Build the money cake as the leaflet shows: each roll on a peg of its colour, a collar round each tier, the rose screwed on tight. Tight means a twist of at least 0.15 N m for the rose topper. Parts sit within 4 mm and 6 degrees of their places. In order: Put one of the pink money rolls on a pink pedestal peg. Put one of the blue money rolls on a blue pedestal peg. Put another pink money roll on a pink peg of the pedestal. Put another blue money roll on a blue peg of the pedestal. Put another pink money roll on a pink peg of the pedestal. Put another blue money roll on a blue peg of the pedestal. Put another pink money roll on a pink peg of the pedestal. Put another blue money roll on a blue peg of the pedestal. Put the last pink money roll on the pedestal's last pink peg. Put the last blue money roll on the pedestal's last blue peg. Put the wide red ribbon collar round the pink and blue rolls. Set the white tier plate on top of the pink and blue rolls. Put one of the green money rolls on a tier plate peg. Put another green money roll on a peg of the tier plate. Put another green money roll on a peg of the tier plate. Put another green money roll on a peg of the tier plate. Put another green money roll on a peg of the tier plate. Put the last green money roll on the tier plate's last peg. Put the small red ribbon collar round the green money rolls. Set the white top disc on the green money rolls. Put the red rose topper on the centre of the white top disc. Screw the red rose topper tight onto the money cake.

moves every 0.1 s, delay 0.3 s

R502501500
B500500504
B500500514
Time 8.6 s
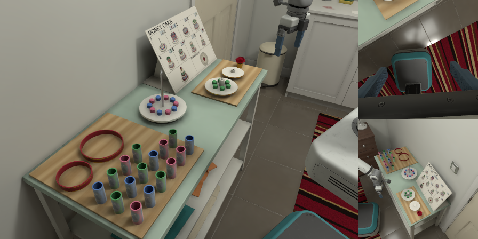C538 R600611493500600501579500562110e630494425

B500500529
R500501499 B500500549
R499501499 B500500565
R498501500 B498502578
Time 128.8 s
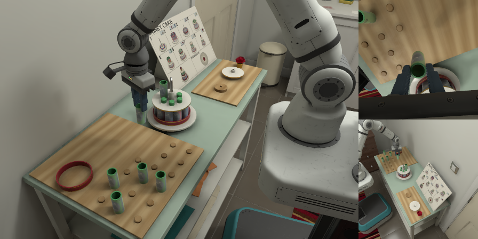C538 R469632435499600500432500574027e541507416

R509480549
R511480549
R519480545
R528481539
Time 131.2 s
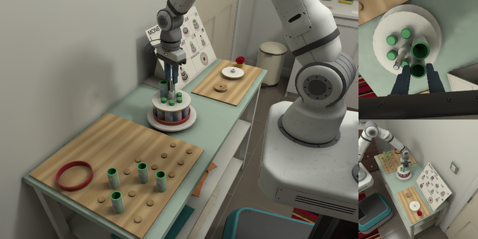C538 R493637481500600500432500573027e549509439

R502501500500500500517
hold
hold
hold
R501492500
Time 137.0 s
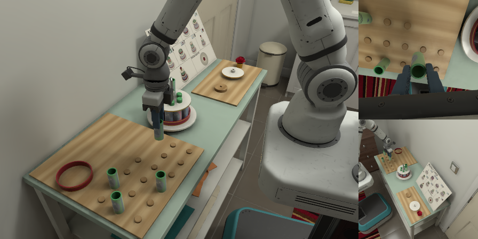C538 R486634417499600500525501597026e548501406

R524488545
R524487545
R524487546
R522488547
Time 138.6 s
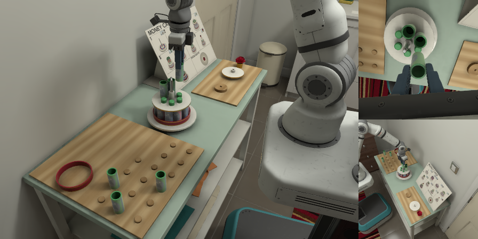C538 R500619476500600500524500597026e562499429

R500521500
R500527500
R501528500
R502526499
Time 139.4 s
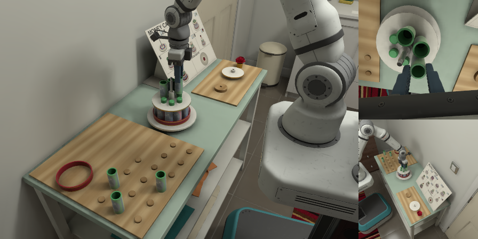C538 R500634476500600500524500597026e555504434

hold
hold
R502500500500500501518
hold
R501500500500500500500
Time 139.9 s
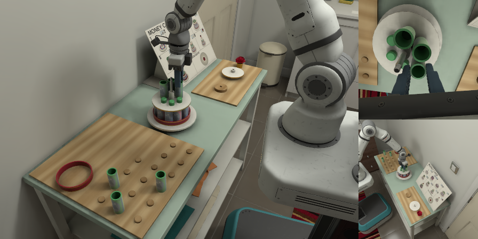C538 R500637476500600500524500597026e553506436

hold
hold
hold
R502493500
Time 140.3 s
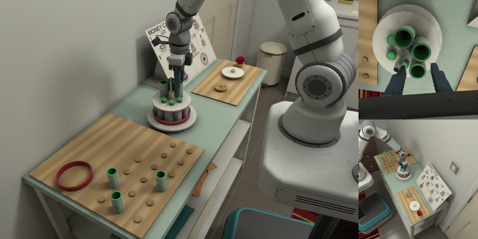C538 R500637476500600500524500597044e553506436

R502479499
R500471490500504500500
R498473475500510500500
R496486461500514500500
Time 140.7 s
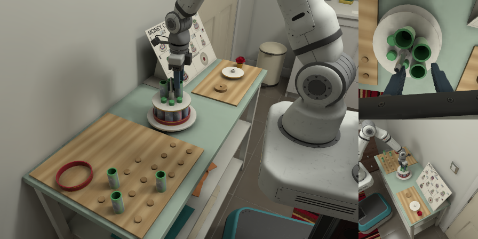C538 R500636476500600500524500597044e554505436

R495502452500515500500
R494513448500515500500
R493517447500515500500
R494517447500516500500
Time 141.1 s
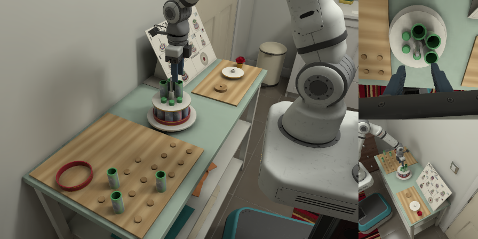C538 R498626467500600500536500593044e559500427

R494517447499516501500
R494517447499516501500
R494517447500515500500
R494517446500515500500
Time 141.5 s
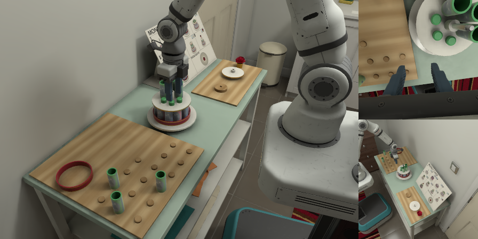C538 R495633444500600501557499582044e555499419

R494518446499516500500
R493518447499516500500
R493517447500516501500
R493517448500515501500
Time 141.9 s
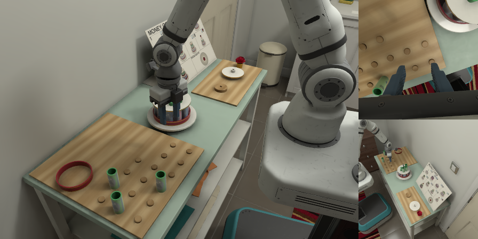C538 R492640421500600501574499567044e548501409

R494516451500514500500
R495514458499511500500
R496511466499507501500
R498508477500504501500
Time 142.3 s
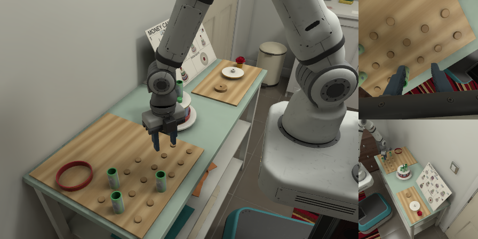C538 R489647399500600501588500547044e541505398

R500504490500502500500
R500501498
hold
hold
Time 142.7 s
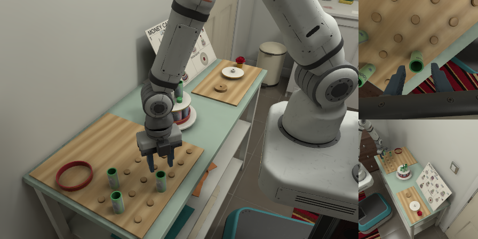C538 R487652384500600500593500537044e536509389

R501509499
R501517499
R500519499
R501515499
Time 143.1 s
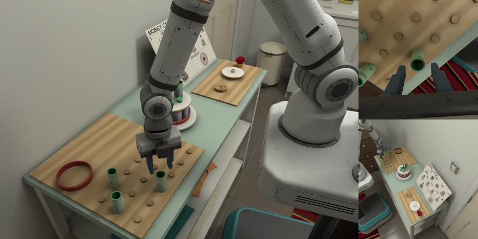C538 R487652383500600500593500536044e536509389

R502509499
hold
hold
hold
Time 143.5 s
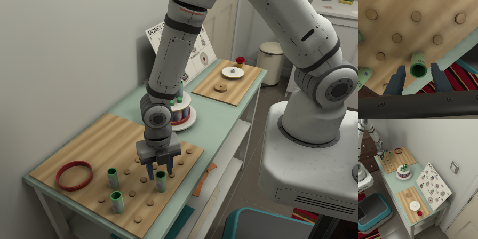C538 R487659383500600500593500536044e531514388

R501500500500500500480
hold
hold
hold
hold
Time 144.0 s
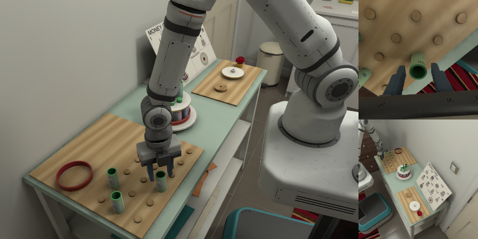C538 R487659383500600500593500536043e531514388

hold
R501494499
R501481499
R502468504
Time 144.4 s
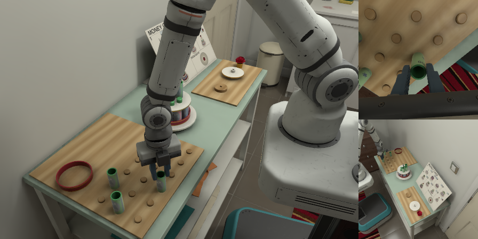C538 R487659383500600500593500536027e531514388

R504459511
R505461523
R507471536
R509480546
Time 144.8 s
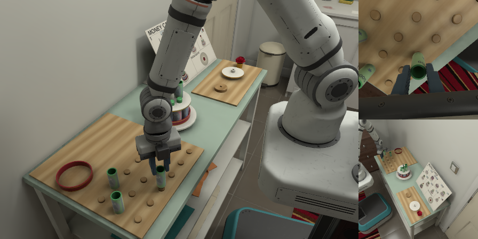C538 R487651384500600500593500536027e536509390

R509484550
R510486550
R510487550501499500500
R509487551
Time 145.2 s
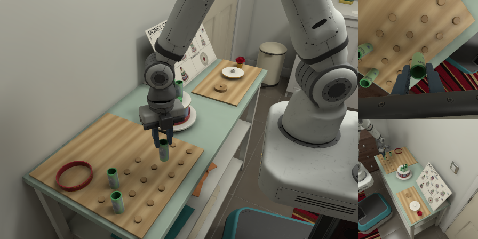C538 R489638399500600500593500536027e548501399

R509486551
R509486551
R509487551500500500500
R509487552
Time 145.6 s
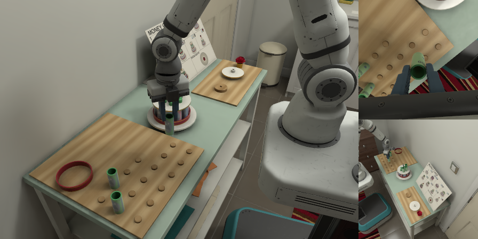C538 R493632421500600500593500537027e555497408

R509487552
R509487550
R509488546
R508490540
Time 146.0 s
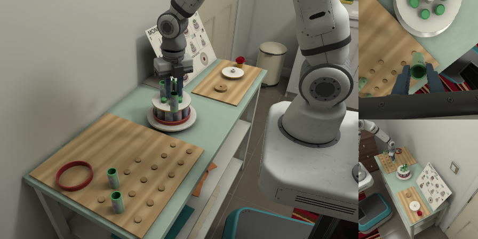C538 R496626443500600499593501537027e561496416

R506492532
R504495521
R503498509
hold
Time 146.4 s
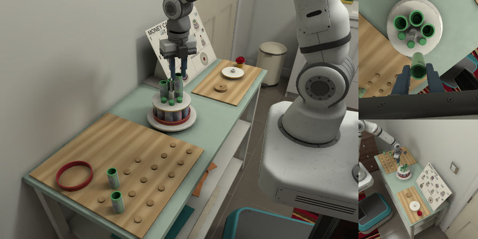C538 R500620462500600499593500537027e563497423

R501500500
hold
R501505500
R501513500
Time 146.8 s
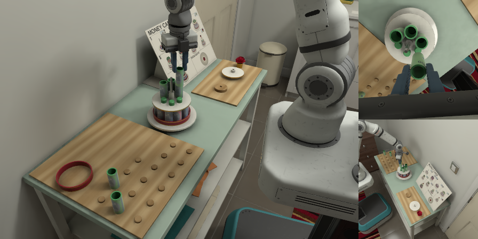C538 R500619468500600500593500537027e564497425

R501521501
R501527501
R501528500
R502526499
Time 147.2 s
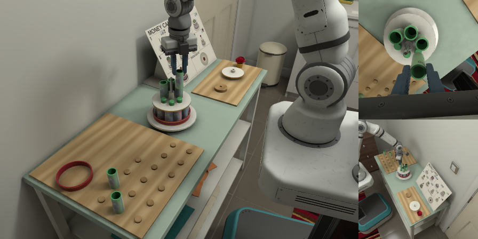C538 R500622468500600500593500537027e562498426

R502522499
R502517500
R501511500
hold
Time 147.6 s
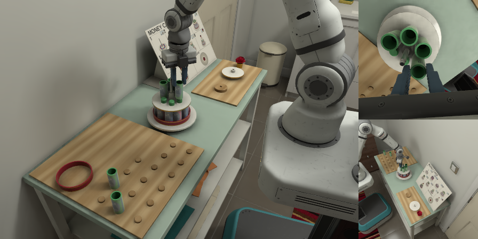C538 R500634468500600500593500537027e556502430

hold
hold
R502501500500500500517
hold
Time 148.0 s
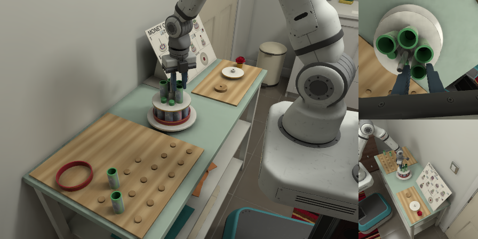C538 R500637468500600500593500537027e553504432

hold
hold
R501500500
hold
R501493499
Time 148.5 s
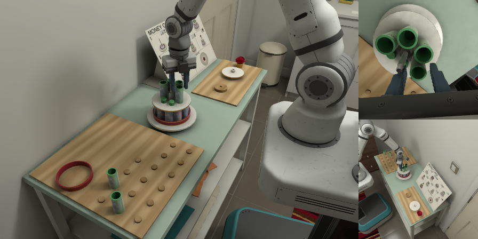C538 R500638468500600500593500537044e553504432

R501479499
R496475490500503501500
R486483475500510500500
R478497462500515500500
